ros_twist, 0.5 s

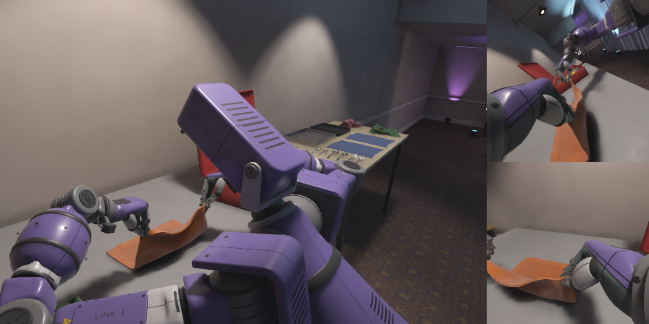R 425 -267 130, 19 52 -83, 97 -21 9, 0, tips 14 41 124, 21 50 126, 4 47 125, -12 47 122. L 469 -29 130, -5 -40 -91, 10 91 -41, 0, tips 13 -45 124, 21 -48 125, 3 -50 127, -13 -47 121. Base. Camera -57 602 604, 37 -88 -31, -91 -41 9

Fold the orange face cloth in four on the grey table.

right_twist: {linear: {x: 0.026, y: -0.010, z: -0.004}, angular: {x: 0.00, y: 0.08, z: 0.00}}
right_gripper: {position: 0.000}
right_thumb: {thumb_x: 0.000, thumb_y: 0.000, thumb_z: 0.000}
right_index: {index_x: 0.000, index_y: 0.000, index_z: 0.000}
right_middle: {middle_x: 0.000, middle_y: 0.000, middle_z: 0.000}
right_ring: {ring_x: 0.000, ring_y: 0.000, ring_z: 0.000}
left_twist: {linear: {x: 0.023, y: 0.000, z: -0.004}, angular: {x: 0.02, y: 0.00, z: 0.02}}
left_gripper: {position: 0.000}
left_thumb: {thumb_x: 0.000, thumb_y: 0.000, thumb_z: 0.000}
left_index: {index_x: 0.000, index_y: 0.000, index_z: 0.000}
left_middle: {middle_x: 0.000, middle_y: 0.000, middle_z: 0.000}
left_ring: {ring_x: 0.000, ring_y: 0.000, ring_z: 0.000}
cmd_vel: {linear: {x: 0.000, y: 0.000}, angular: {z: 0.000}}
